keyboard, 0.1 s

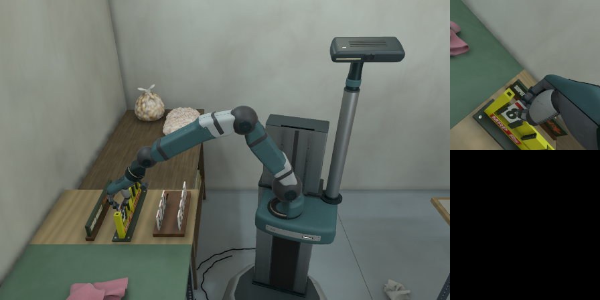R -399 833 971, -5 100 0, -99 -5 -10, 1, tips 15 38 123, 21 55 124, 5 54 124. Base. Camera 1803, -1 52 85, 100 1 0

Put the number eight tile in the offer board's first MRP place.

> f2 x1
